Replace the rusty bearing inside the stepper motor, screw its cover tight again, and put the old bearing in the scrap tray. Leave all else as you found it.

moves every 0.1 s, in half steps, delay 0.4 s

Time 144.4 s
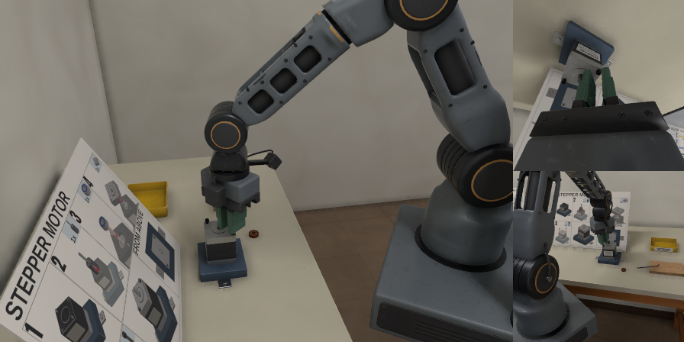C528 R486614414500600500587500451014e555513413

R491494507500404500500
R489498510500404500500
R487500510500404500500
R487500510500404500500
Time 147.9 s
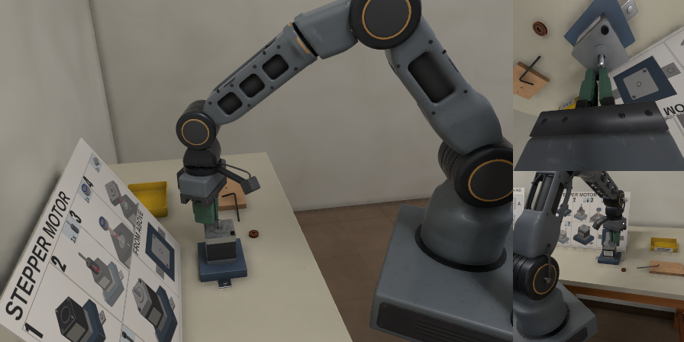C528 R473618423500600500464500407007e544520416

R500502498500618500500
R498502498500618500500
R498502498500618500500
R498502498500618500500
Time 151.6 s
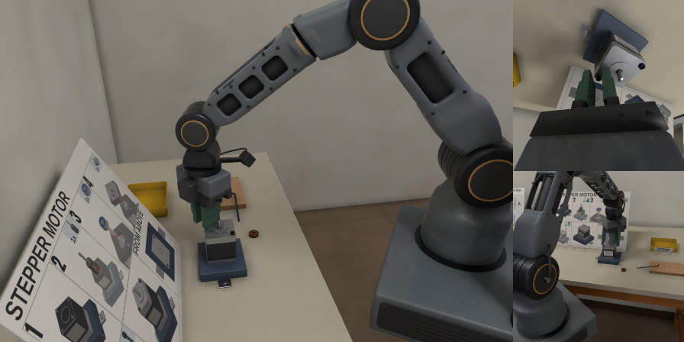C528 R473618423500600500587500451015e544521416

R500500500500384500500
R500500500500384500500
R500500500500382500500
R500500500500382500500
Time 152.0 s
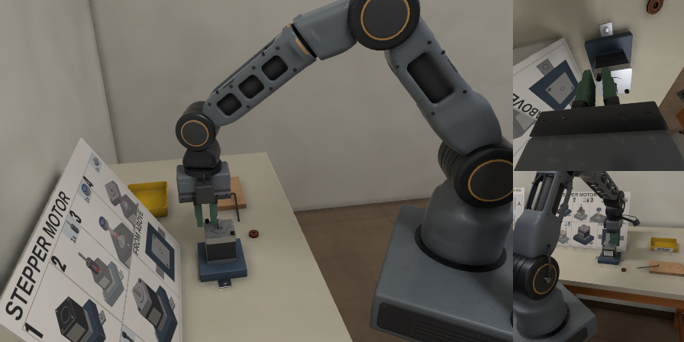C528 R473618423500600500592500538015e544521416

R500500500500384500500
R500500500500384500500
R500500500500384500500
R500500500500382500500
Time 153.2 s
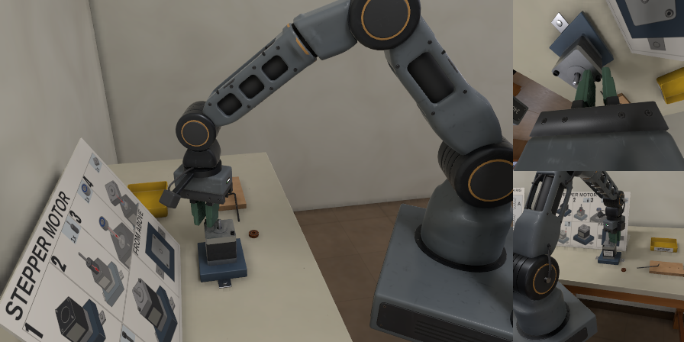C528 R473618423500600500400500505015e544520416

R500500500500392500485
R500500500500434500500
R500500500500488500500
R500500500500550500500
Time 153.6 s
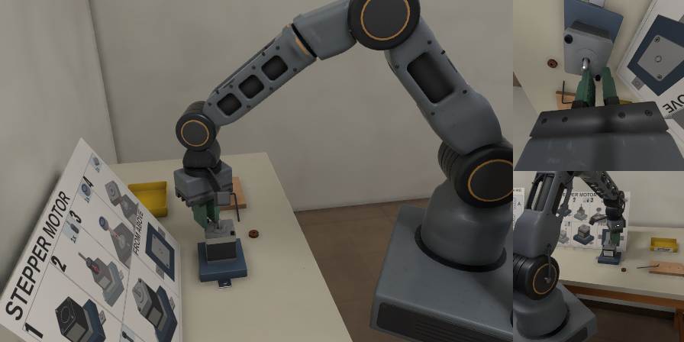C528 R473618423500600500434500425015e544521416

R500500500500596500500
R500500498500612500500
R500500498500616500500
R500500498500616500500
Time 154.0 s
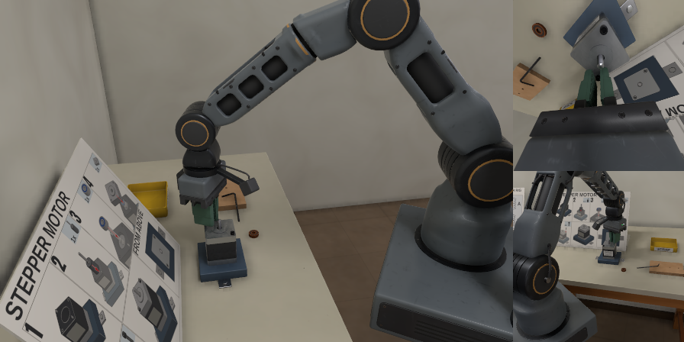C528 R473618423500600500453500412007e544521416

R500500498500616500500
R500500498500616500500
R498500498500616500500
R498500498500616500500
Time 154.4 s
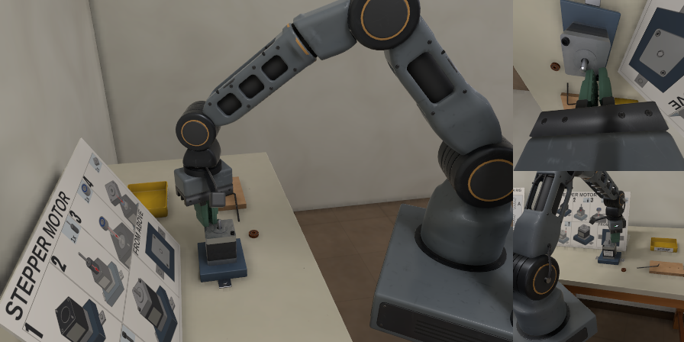C528 R473618423500600500405500469006e544521416

R498500498500616500500
R498500498500616502500
R498500498500616502500
R498500498500616500500
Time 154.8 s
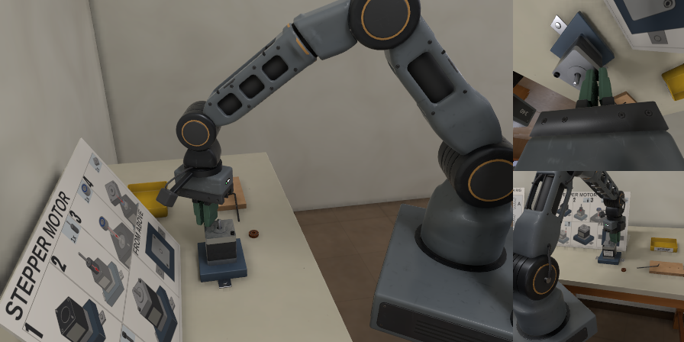C528 R473618423500600500416500555006e544521416

R498500498500616500500
R496500501500616502500
R496500501500616502500
R498500500500616500500
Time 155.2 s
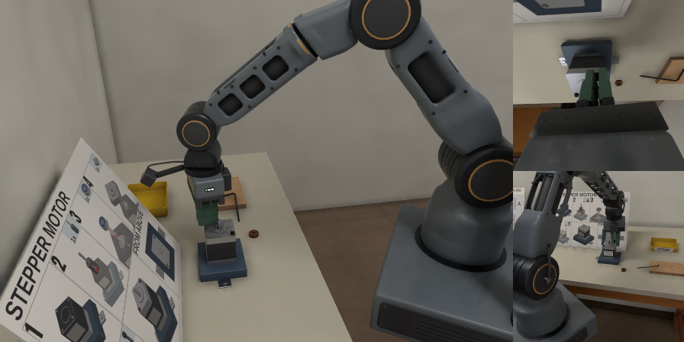C528 R474618423500600501490499600006e544520416

R498500500500616500500
R498500500500616502500
R498500500500616502500
R498500500500616500500
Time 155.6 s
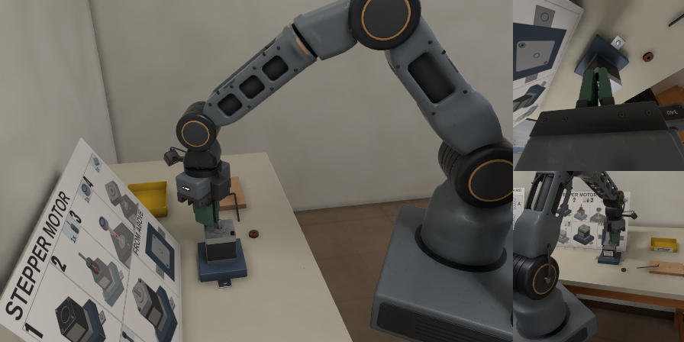C528 R473618423501600500579499562006e544521416

R498500500500616500500
R498500502500616500500
R500500502500616500500
R500500500500616500500
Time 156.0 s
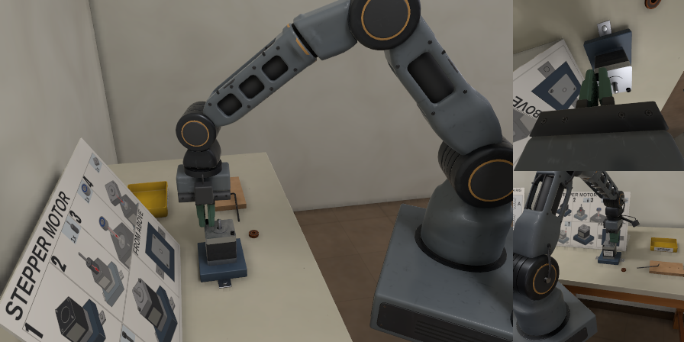C528 R473618423500600500599500488006e544521416

R500500500500608500510
R500500500502570500508
R500500500500526498500
hold
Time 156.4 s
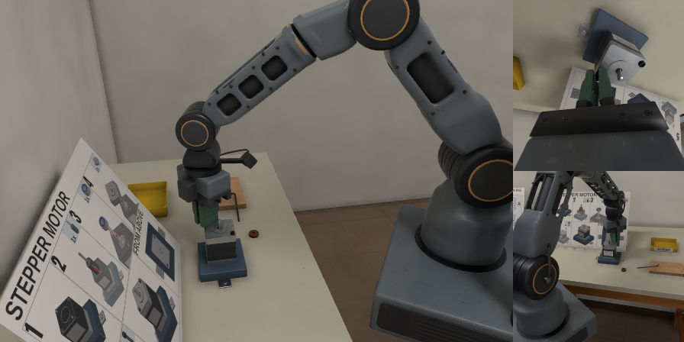C528 R473618423500600500553500415006e544521417

R500500500500500500500
hold
hold
hold
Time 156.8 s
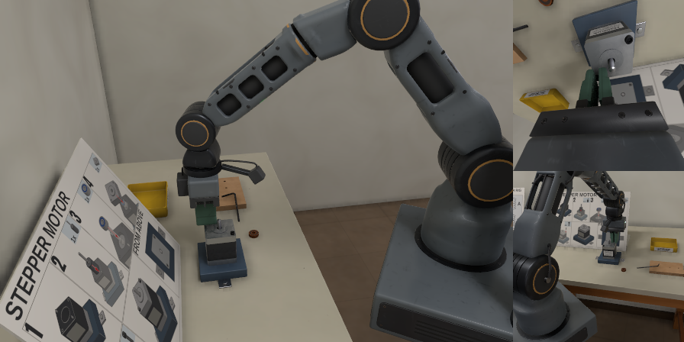C528 R473618423500600499513499401010e544521417

hold
R500500500500450500500
R500500500500400500500
R500500500500384500500
R500500500500384500500
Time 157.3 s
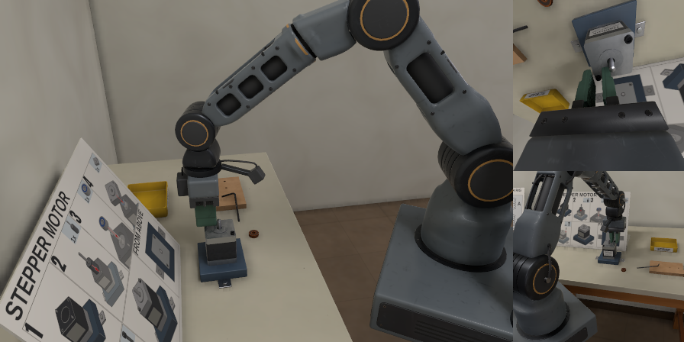C528 R473619423500600500513500401014e544521417

R500500500500384500500
R500500500498382500500
R500500500498382500500
R500500502500384500500
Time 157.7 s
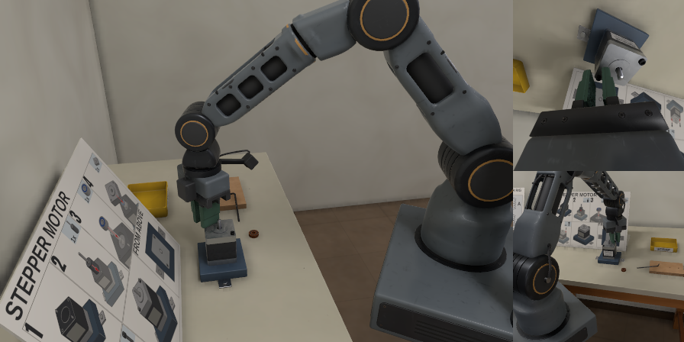C528 R473619423500600500581500442014e544521416

R500500500500384500500
R500500500500384500500
R500500500500384500500
R500500500500382500500
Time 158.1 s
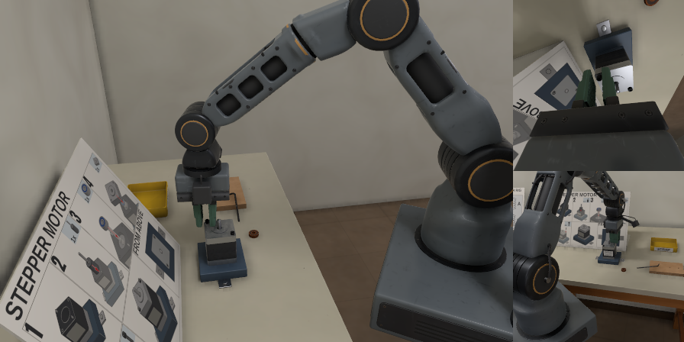C528 R473619423500600500596500528014e544521416

R500500500500382500500
R500500500498384500500
R502498500498384500500
R500500500500382500500
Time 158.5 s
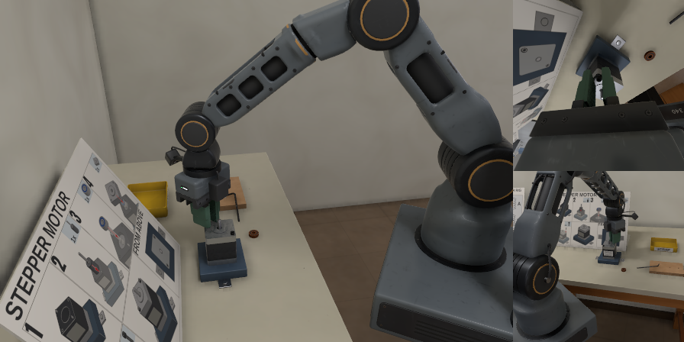C528 R473619423500600501538500592014e544521416

R500500500500382500500
R500500500500384500500
R500500502500384502500
R500500500500382502500
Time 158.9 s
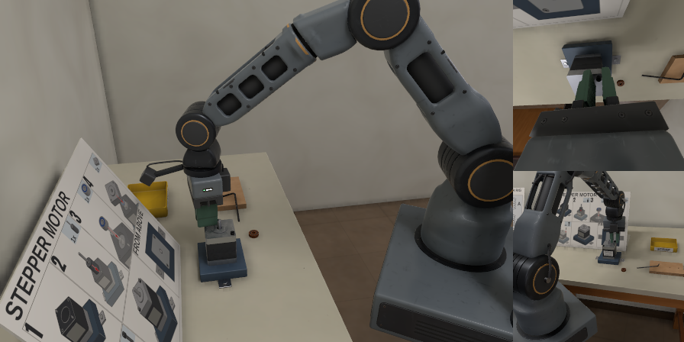C528 R473618423500600500451500587014e544521416

R500500500500382500500
R500500500500384500500
R500500500500384500500
R500500500500384500500
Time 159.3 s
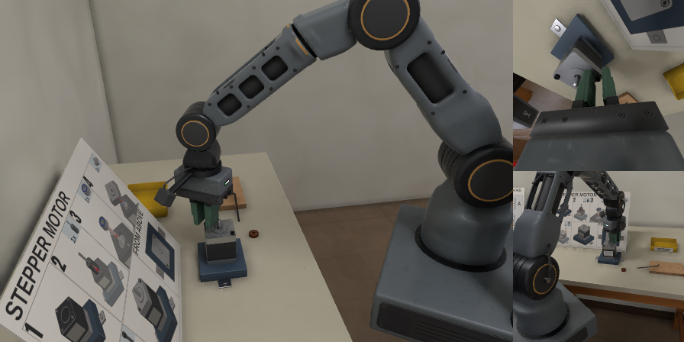C528 R473619423500600500401500516014e544521416

R500500500500384500500
R500500500500392500486
R500498500500434500500
R500500500500488500500
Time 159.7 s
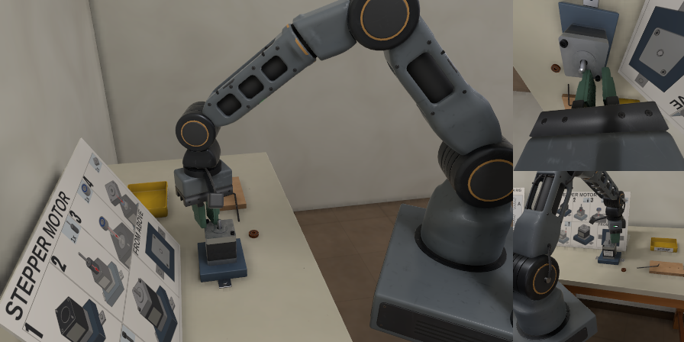C528 R473619423500600500426500433014e544521416

R500500500500548500500
R500500500500596500500
R500500498500614500500
R500500498500616500500
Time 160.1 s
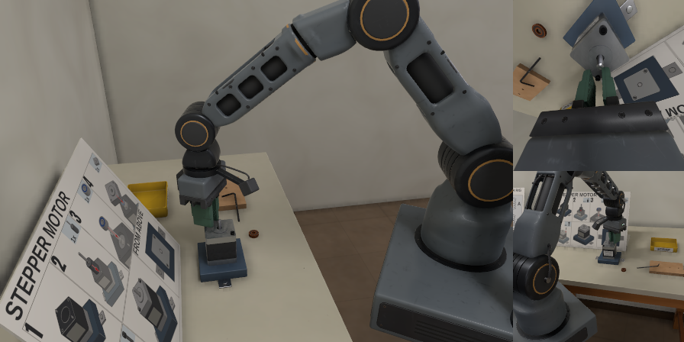C528 R473618423500600500466500406012e544521416

R500500498500618500500
R500500498500618500500
R500500498500616500500
R498500498500616500500
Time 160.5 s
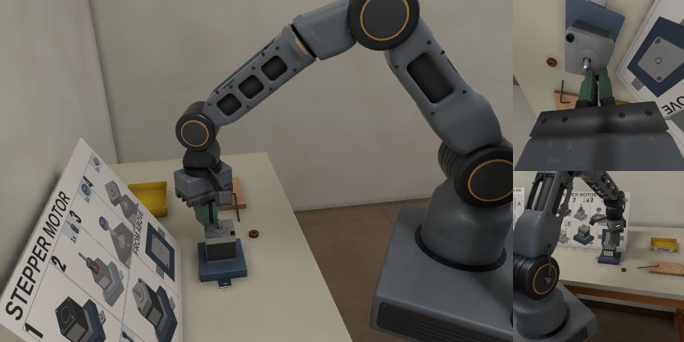C528 R473619423500600500409500458007e544521417

R498500498500618500500
R498500498500618500500
R498500498500616500500
R498500498500616502500
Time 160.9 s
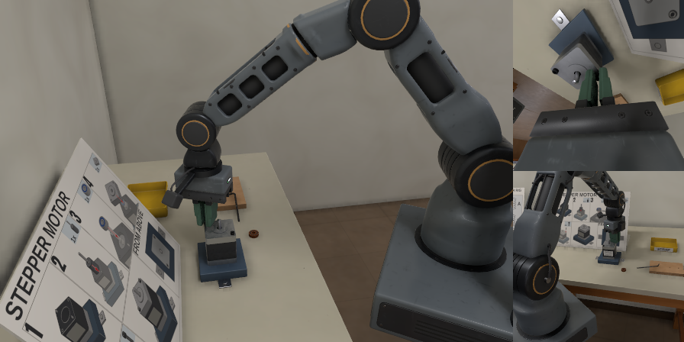C528 R473619423500600500411500545007e544521417

R498500498500618502500
R496500499500618500500
R496500501500616500500
R496500501500616502500
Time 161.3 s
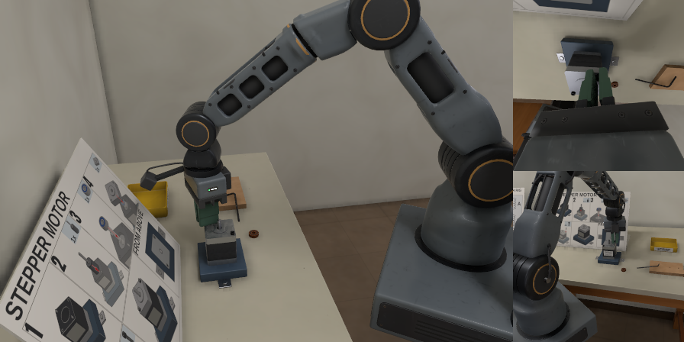C528 R474619423500600500479500598007e544520416

R496500501500618502500
R498500500500618500500
R498500500500618500500
R498500500500616500500
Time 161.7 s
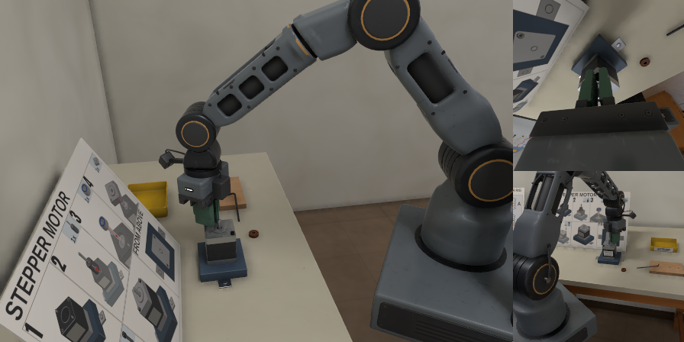C528 R474619423500600500563499578007e544521416

R498500502500616500500
R498500502502616500500
R498500502502616500500
R500500502500616500500
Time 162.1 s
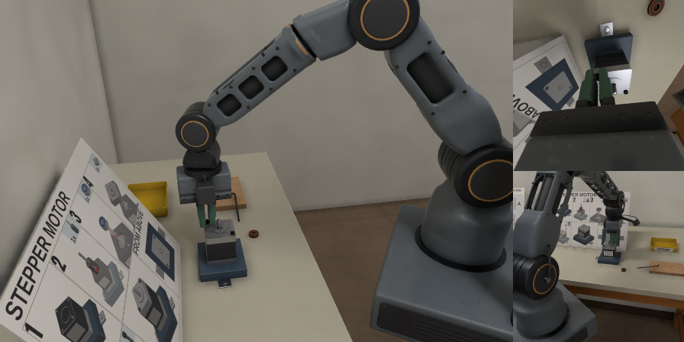C528 R473619423501600500600499499007e544521416

R500500500500616500500
R500500500502608500510
R500500500502568500507
R500500500500526500500
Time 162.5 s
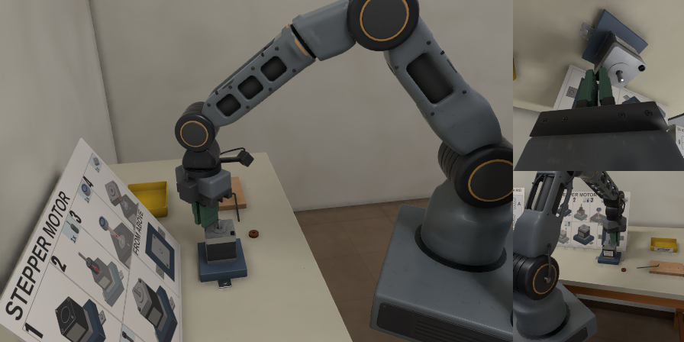C528 R473619423500600500562499421007e544521417

hold
hold
R500500500500500500500
hold
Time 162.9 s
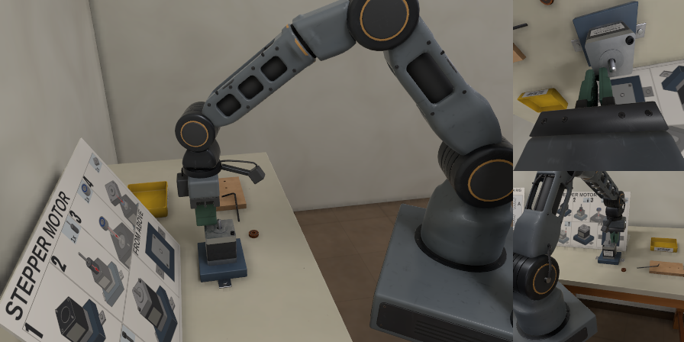C528 R473619423500600500513500401011e544521416

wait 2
R500500500500450500500
R500500500500400500500
R500500500500384500500
R500500500500384500500
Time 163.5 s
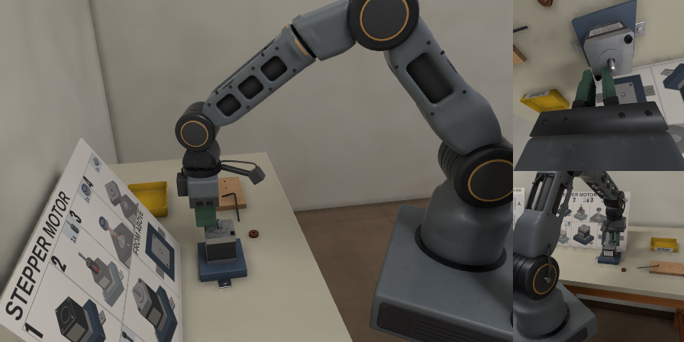C528 R473619423500600500518500402014e544521417

R500500500500384500500
R500500500498382500500
R502500500498382500500
R500500502500384500500
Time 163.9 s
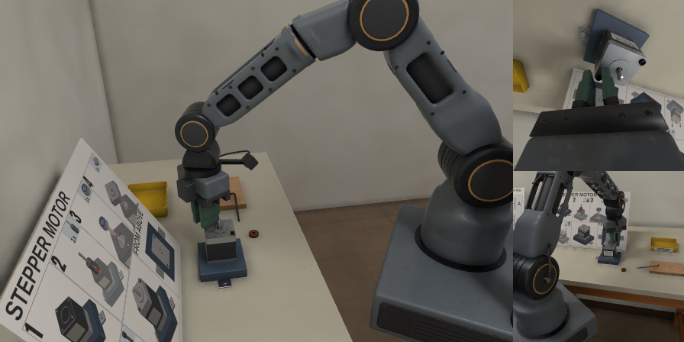C528 R473619423500600500581500442014e544521416

R500500502500384500500
R500500500500384500500
R500500500500384500500
R500498500500382500500
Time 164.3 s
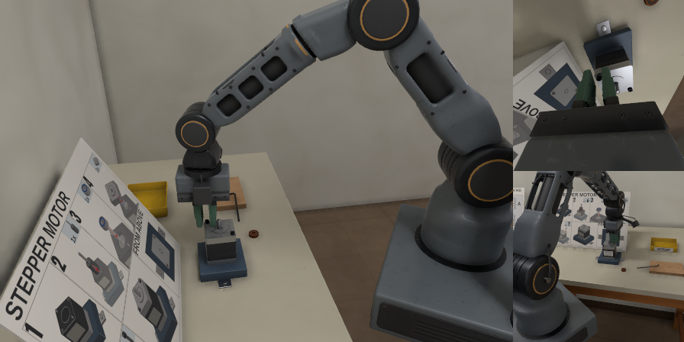C528 R473619423500600500596500528014e544521416

R500500500500382500500
R500500500500384500500
R500500500500384500500
R500500500498382500500
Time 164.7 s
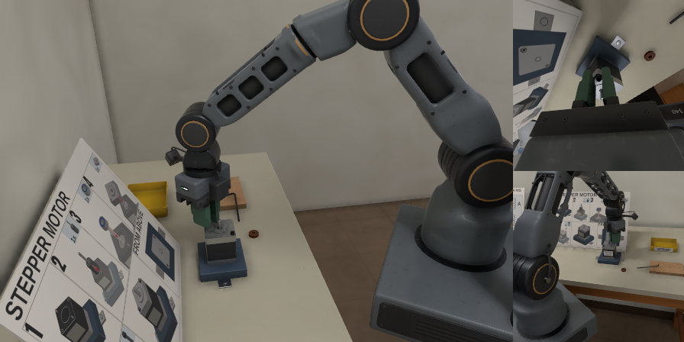C528 R473619423500600500538500592014e544521416

R500500500498382500500
R500500500500384500500
R500500500500384500500
R500500500500382500500
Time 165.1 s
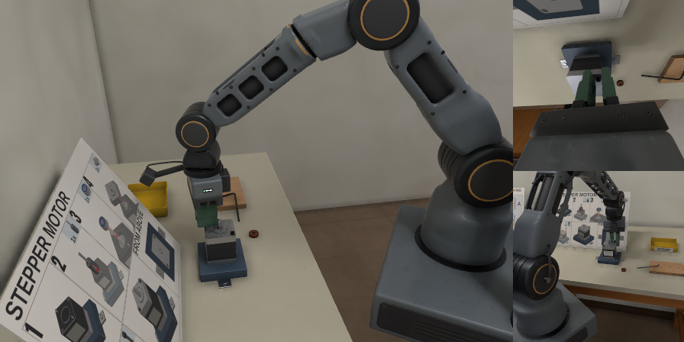C528 R473619423500600500451500587014e544521416

R500500500500384502500
R500500500500384502500
R502498500500384500500
R500498500500382500500
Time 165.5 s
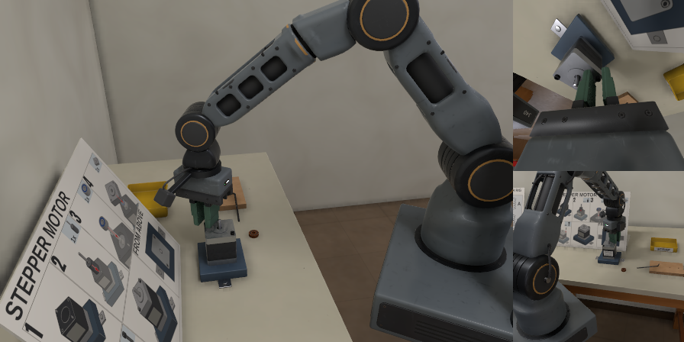C528 R473619423500600500401500516014e544521417

R500500500500382500500
R500500500500392500486
R500500500500436500500
R500500500500488500500
